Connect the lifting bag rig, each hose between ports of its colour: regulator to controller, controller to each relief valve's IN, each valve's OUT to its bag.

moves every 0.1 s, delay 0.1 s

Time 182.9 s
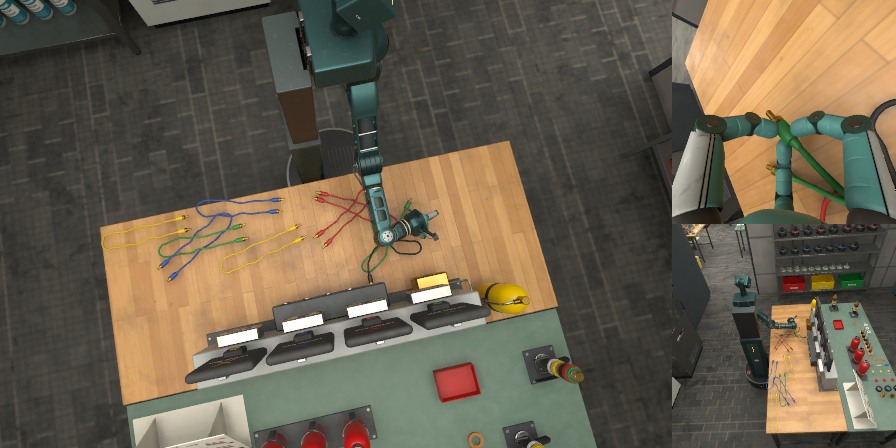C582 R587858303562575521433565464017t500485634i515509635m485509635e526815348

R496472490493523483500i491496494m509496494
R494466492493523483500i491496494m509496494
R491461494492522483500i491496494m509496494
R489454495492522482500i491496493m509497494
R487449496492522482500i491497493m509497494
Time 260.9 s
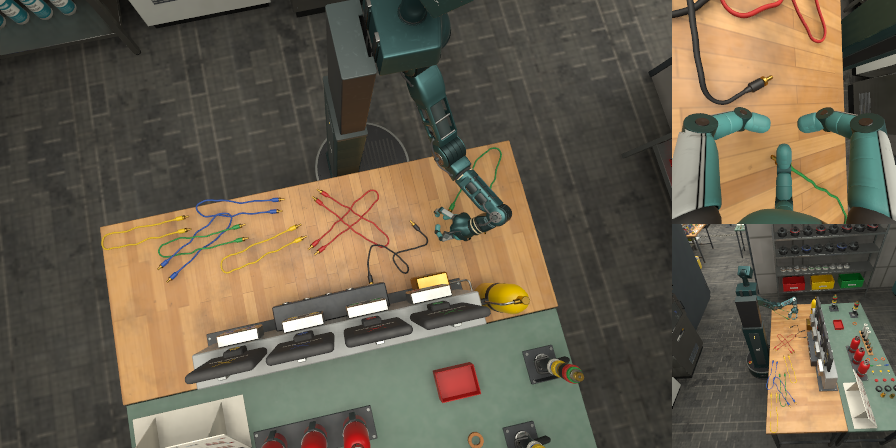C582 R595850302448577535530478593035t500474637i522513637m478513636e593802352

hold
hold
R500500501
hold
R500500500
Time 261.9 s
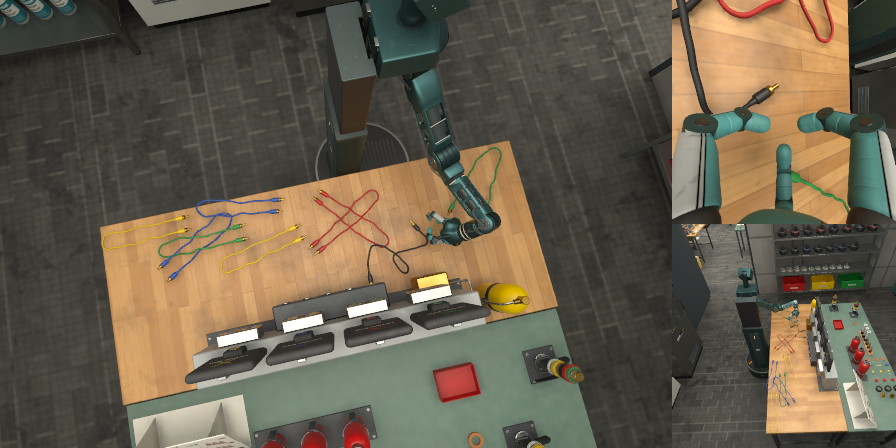C582 R588855299453578541535473590035t500474637i522513637m478513636e589805349

R488512484501502495500
R495507492
R498502497
hold
hold
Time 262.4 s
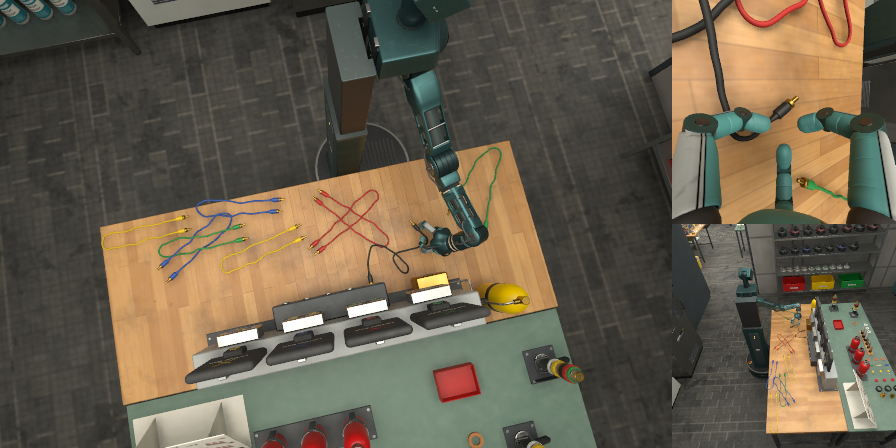C582 R584860292459580544536470588035t500474637i522513637m478513636e586799342

R494510505
R489520511
R487522512500501500500
R489518510
R492513507500501500500
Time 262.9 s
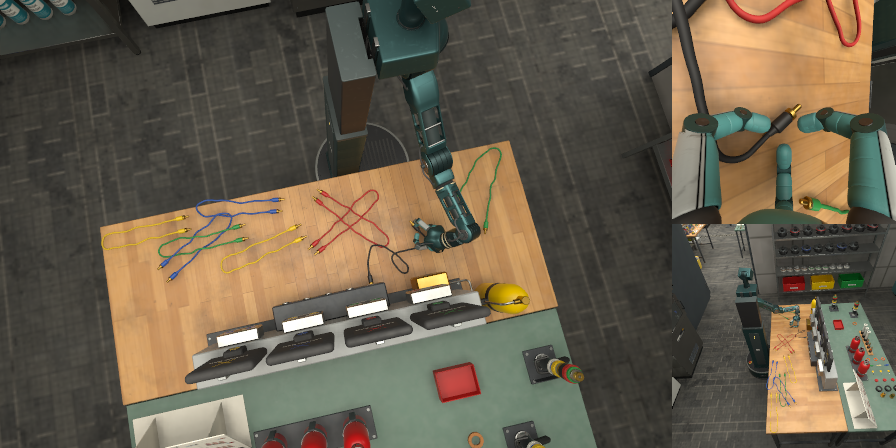C582 R580867296459580544536470588035t500474637i522513637m478513636e583804345

R496508504
R498504502
hold
Rm500500501
hold
Rt500503501i497498500m502499501
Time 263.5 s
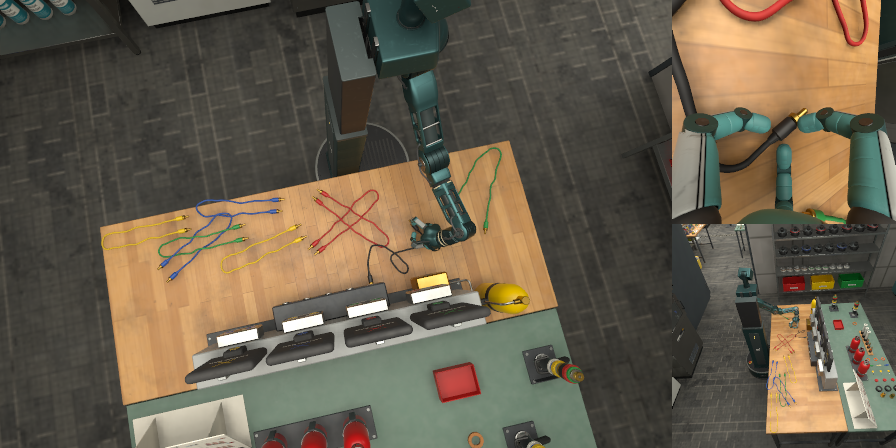C582 R578869298459580544537470588035t500475636i522513637m478513636e582807347

Rt500509500i492496499m507496500
R499503502t500506500i495497500m505497500
R499503502t500502499i497498498m504498498
R499503502t500503497i494497496m506497496
R499504502t500504497i493496495m507496495
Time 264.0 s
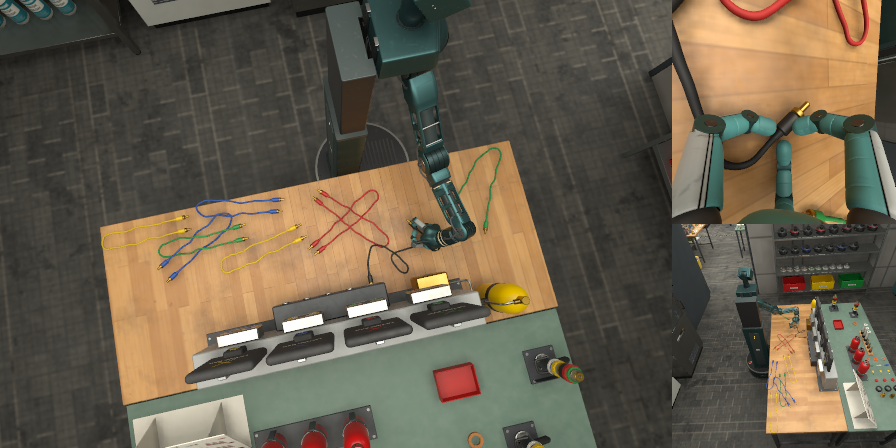C582 R578870298459580544537470588022t500481636i517510636m483510635e581807347

Rm506497497
Rt500500501i499499501m501500501
Rt500500501
R500499501t500501501
R500494501i499499502m500500501
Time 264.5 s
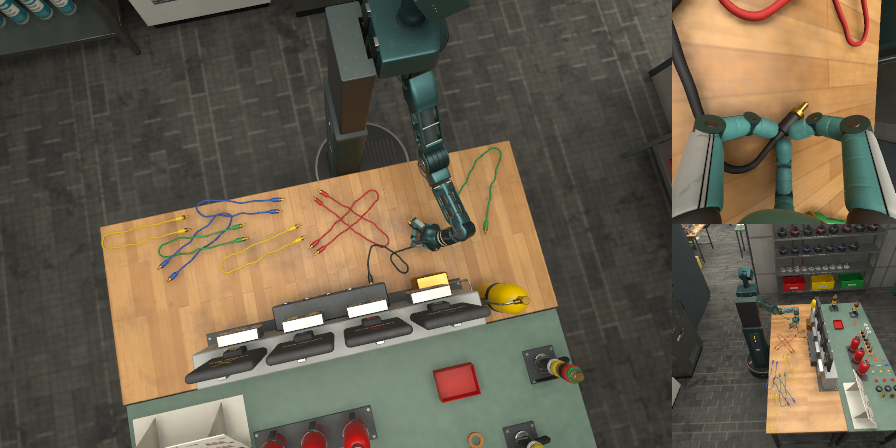C582 R578870298459580544537470588013t500484634i512507632m488507633e581807347

R500489501t500502500m501499500
R500486500t500502500i497498500m502499500
R500487501t500503499i497498499m503498499
R500489500t500499502i502501502m498501502
R500491500t500501500i499500500m501500500
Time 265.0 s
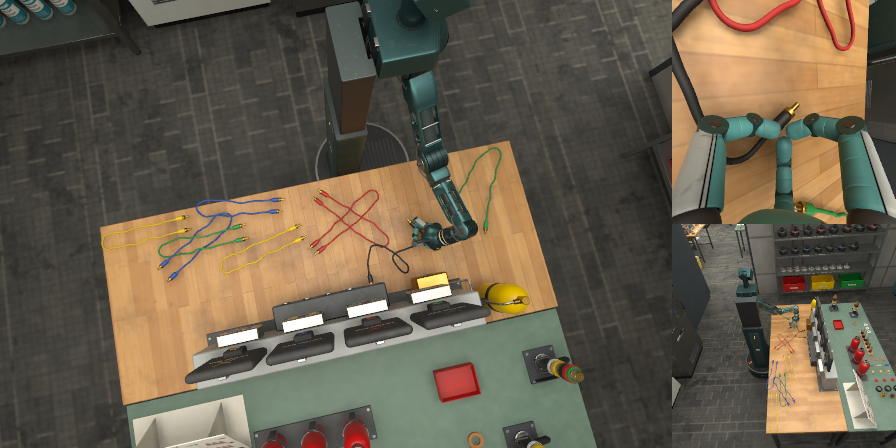C582 R578864298459580544537470588008t500487634i510506634m489506634e581808348

R500494500t500499502i503501503m498501503
hold
hold
Rt500496500i504503500m496502500
Rt500490500i509505500m492505500
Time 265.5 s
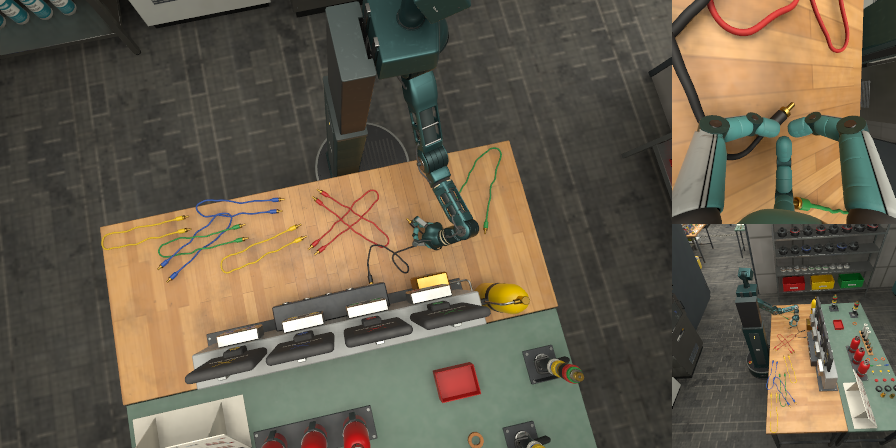C582 R578862298459580545537470588012t500486636i512507637m487507637e581808348

Rt500489500i510506500m491505500
Ri507504500m493504500
hold
hold
hold
hold
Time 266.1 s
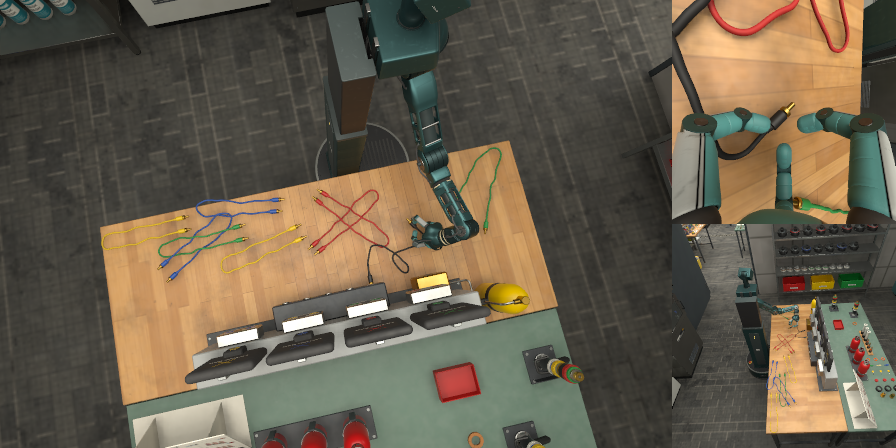C582 R578862298459580545537470588035t500474636i522513636m478513636e581808348

hold
R501501500500498500500
R502503500
R502506500
R502508499500499500500
R501510499
R500510500
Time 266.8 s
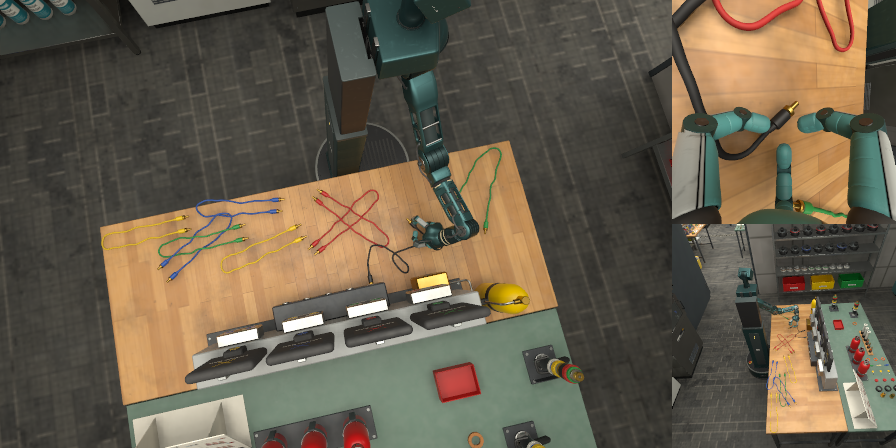C582 R578865298458580544535470589035t500474636i522513636m478513636e582808348

R500510500
R500509500
R500506500
R500503500
hold
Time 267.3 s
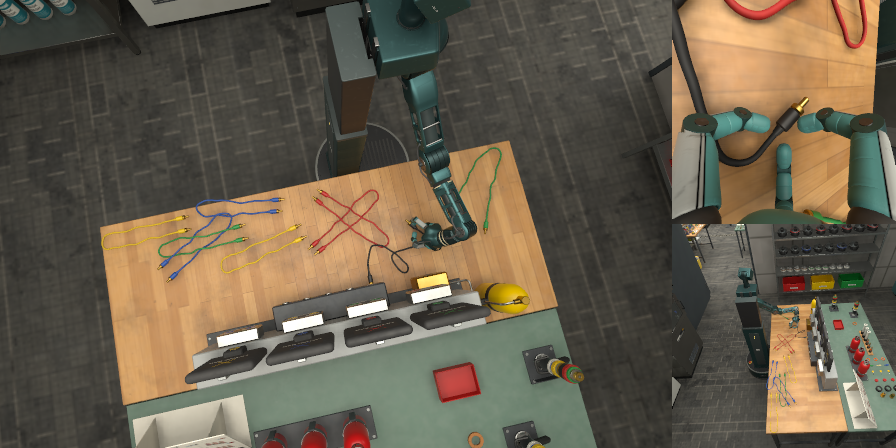C582 R578869298458580543535470589035t500474636i522513636m478513636e582807348

hold
R499500501
R497497502500499500500
R492497504501493501500
R489499506502488502500
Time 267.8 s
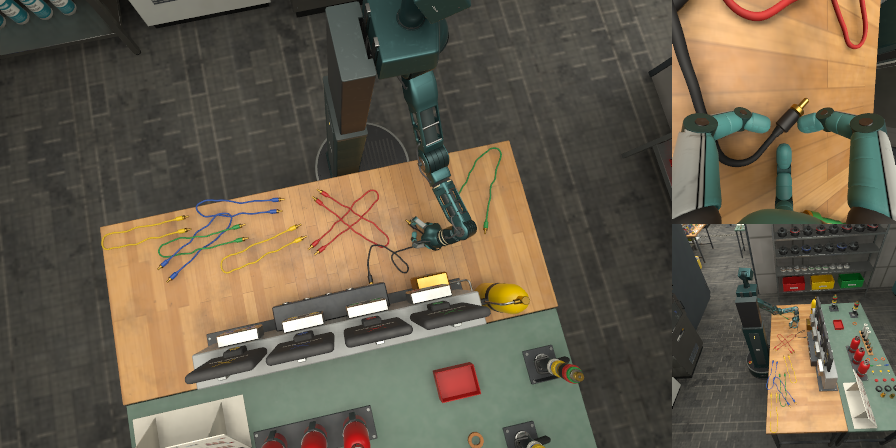C582 R578869298458580543534470589035t500474636i522513636m478513636e581809349

R491502506502491502500
R495503503
hold
hold
R499502501t500502500i499499500
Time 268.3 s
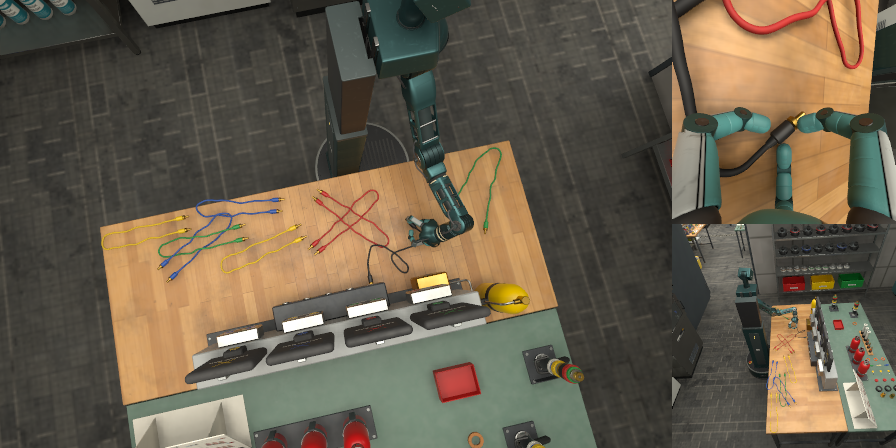C582 R574869300451578539524469592034t500474636i522513636m478513636e579813353

R498502502t500507500i494497500m505497500
R498503502t500511500i490494500m510494500
Rt500502499i497499498m503498499
R499503501t500503498i495497496m505497497
R499503501t500505497i493496495m507496495
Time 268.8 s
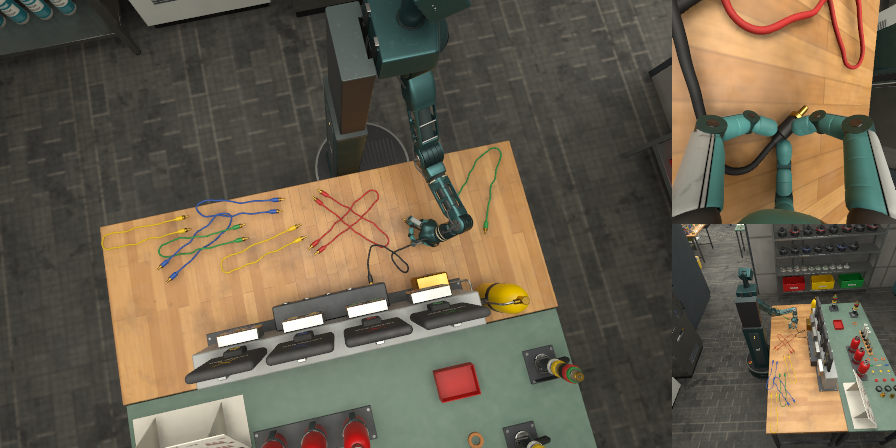C582 R574870300451578539524469592019t500483636i515509636m484509636e579814354

Rt500505498
Rt500503499i496498499m504498499
R500498501t500500501i500500502m500500502
R500494501t500501501i500500502m500500502
R500489500i499500501
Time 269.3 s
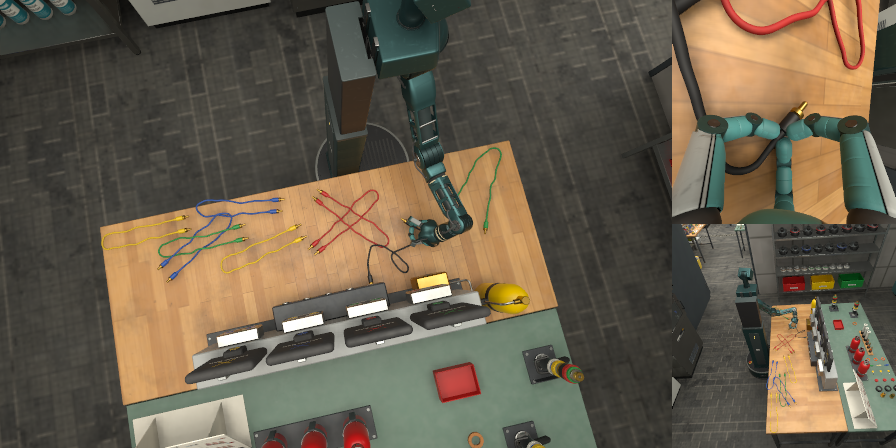C582 R574870300451578539524469592009t500486634i511506633m489506633e579814354

R500486500t500503499i498499499m502499499
R500487500t500499501i501501502m499501502
Rt500499502i502501503
R500498500
hold
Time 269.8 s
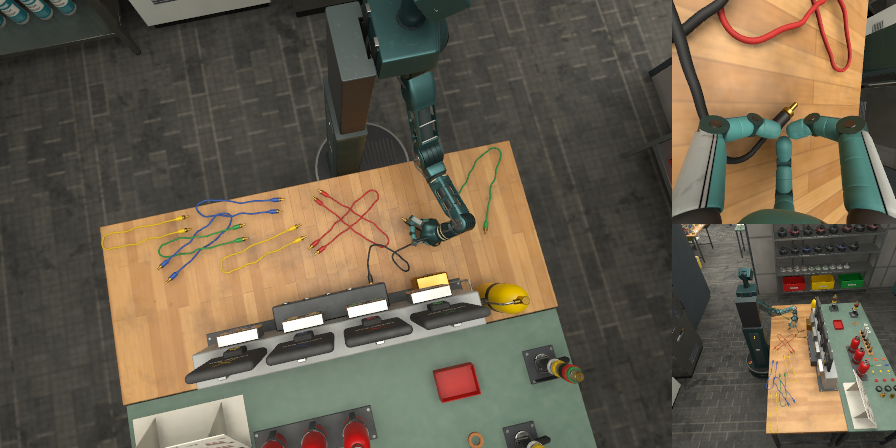C582 R574864300451578539524469592010t500486635i511506635m488507635e579814354

Rt500499500i502501500m499501500
Rt500493500i506504500m494503500
Rt500489500i510506500m490506500
hold
hold
Rt500498500
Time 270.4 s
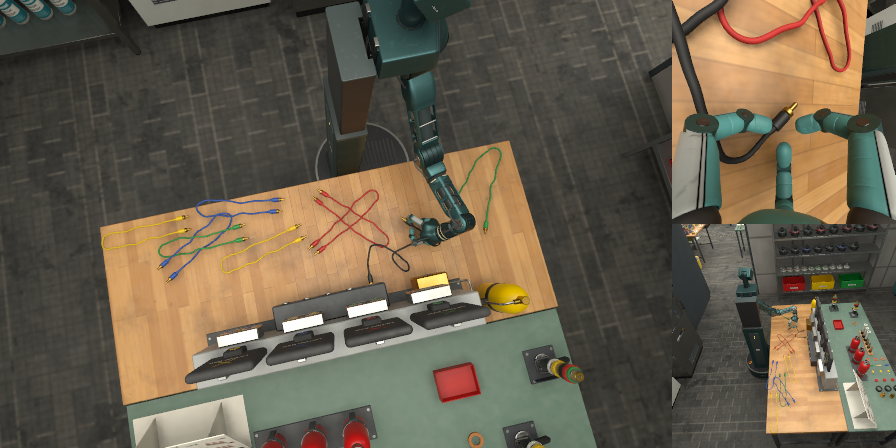C582 R574864300451578539524469592032t500475636i521512637m479512636e579814354

hold
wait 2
R497500502499498499500
R493500505498495498500
R491500508499495498500
R491501508
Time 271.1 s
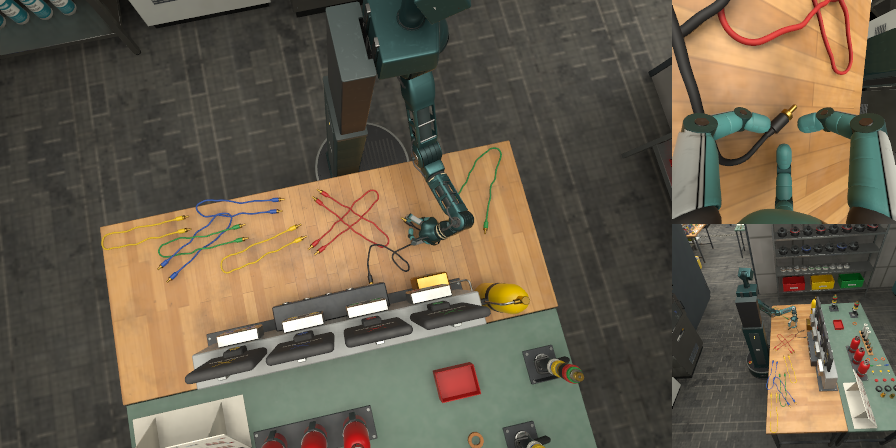C582 R572864301451579536520470593035t500474636i522513637m478513636e577817357

R493505505
R497509502
R500511500
R500510500
R500507500
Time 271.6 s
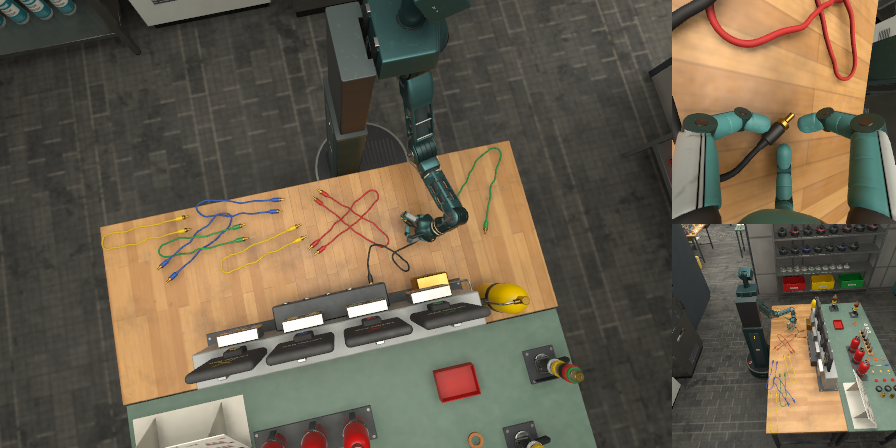C582 R569867303451580536518470593035t500474636i522513637m478513636e575819360

R500505500
hold
hold
R500502500498500497500t500502500i499499500m501500500
R501503500496499494500t500508500i494497500m505497500
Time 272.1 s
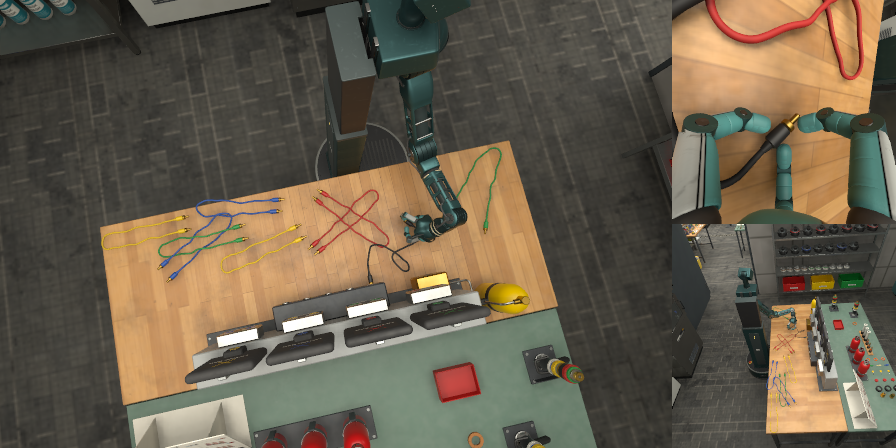C582 R569869303451580535518470594035t500475636i522513637m478513636e575819360

R500503500497499495500t500511500i490494500m510494500
R500503501t500502499i497498498m502499499
Rt500503498i495497496m505497497
R500503500
hold
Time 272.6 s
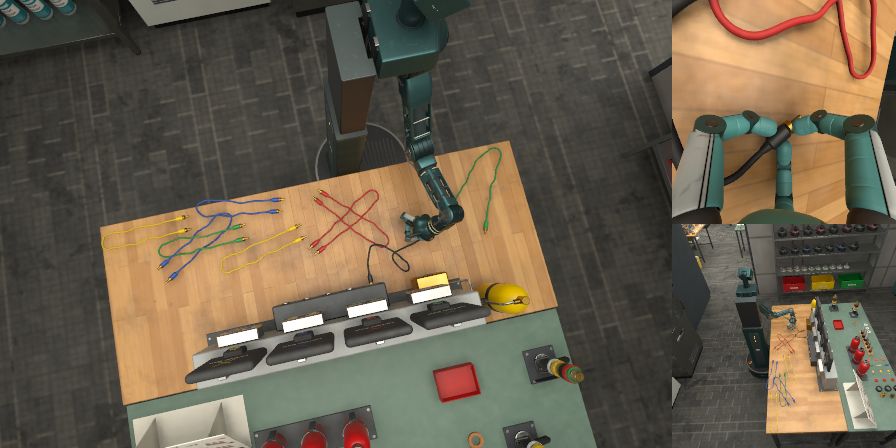C582 R570870303456584532516473595021t500482635i517510635m483510635e573821362

Rt500503499i496498498m504498499
Ri495497498m505497498
Rt500504498i494497497
hold
hold
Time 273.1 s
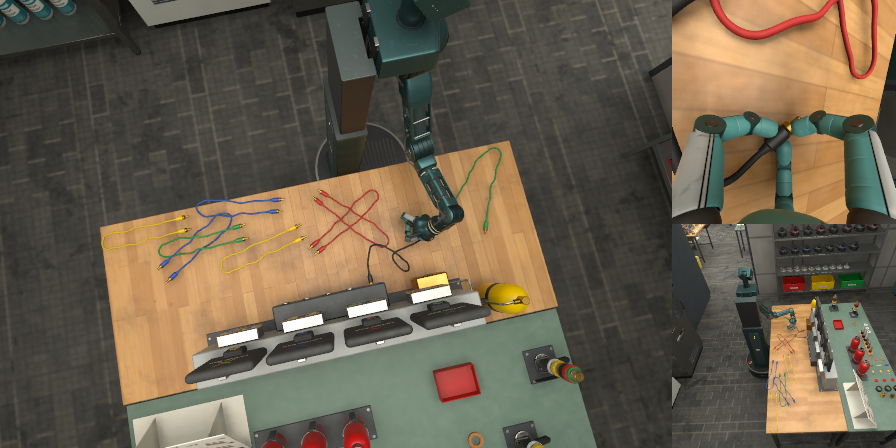C582 R570870303456584532516473595019t500483635i516509635m484509635e573821362

R500499500i495497498
R500495500i497498499m506496497
R500492500t500502499i499499500m505497497
R500490500i499500500m503497498
R500488500
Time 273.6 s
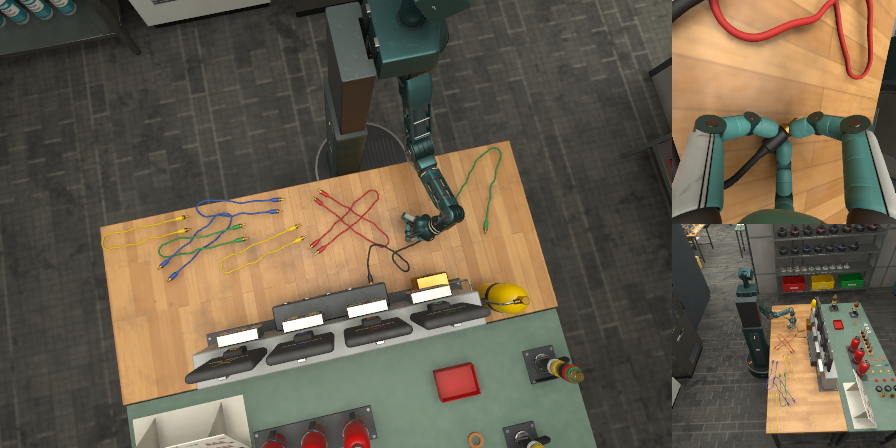C582 R570869303456584532516472595017t500484635i514508635m484509635e573821362

R500485500m503497498
R500483500m503497498
R500484500
R500490500
R500496500
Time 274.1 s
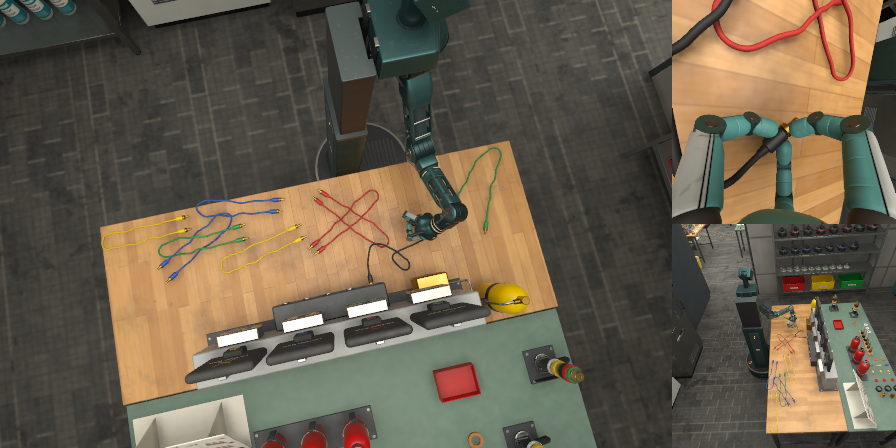C582 R570861303456584532516473595017t500483635i514508635m484509635e574820361

Rm503497498
Rm503497497
R500500501500501500500i500500501m503497497
R500498500501505498500m503496497
R501496499501511495500m503496497
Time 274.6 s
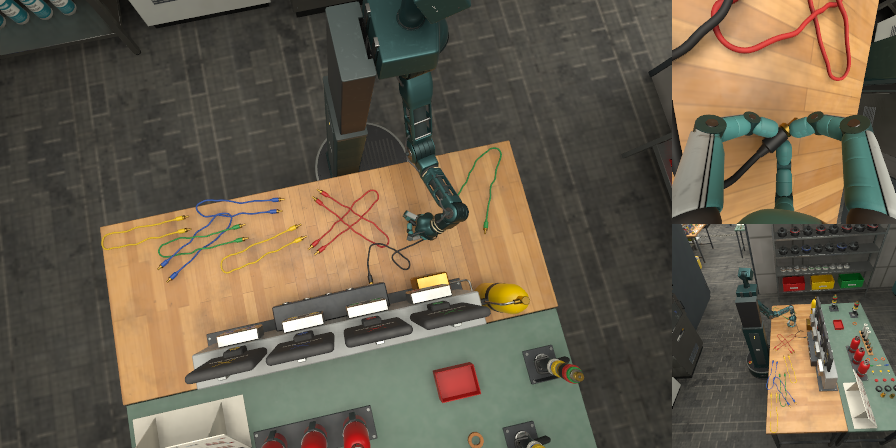C582 R570860303457584533517472595017t500483635i514508635m484509635e574820361

R501493497502517492500m503496498
R502491497502521490500m503496498
R503491496502522490500i500500499m503496497
R505492496501522489500m503496497
R506493496500522489500m503496497
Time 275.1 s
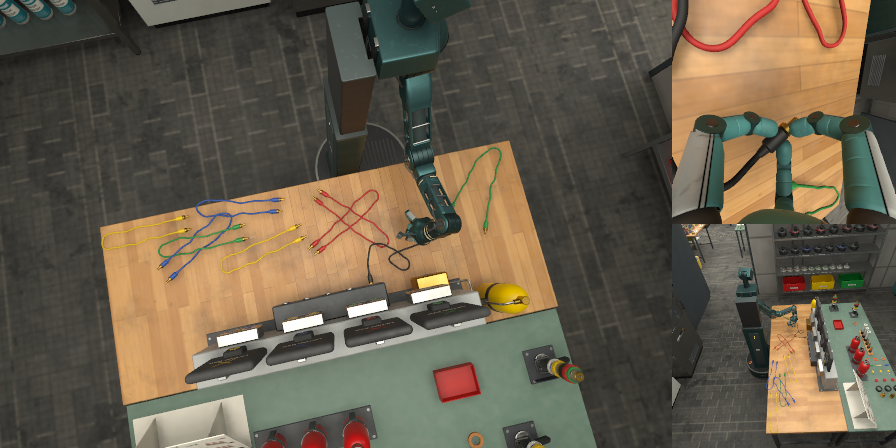C582 R572856302485587546543464583017t500483635i514508635m484509635e571815353

R507495496499523489500m503496497
R509497495498522488500m503496497
R510498493497521488500i501500501m503496498
R511499493497522488500m503496498
R511499493496522487500m503496498
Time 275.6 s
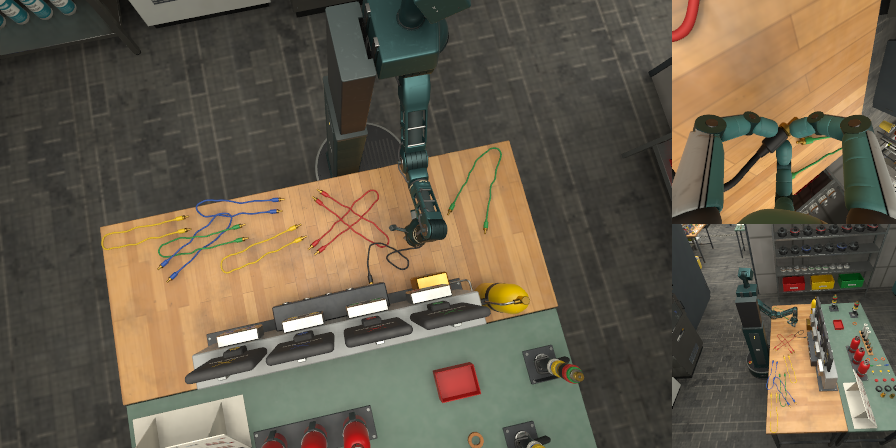C582 R578854299523588541565454561017t500483635i514508635m484509635e566813348

R512499494496521487500t500503498m503496497
R512499494497521487500m503496497
R511498494498522487500m503496497
R511497494499521487500m503496497
R511496496500521487500m503496497
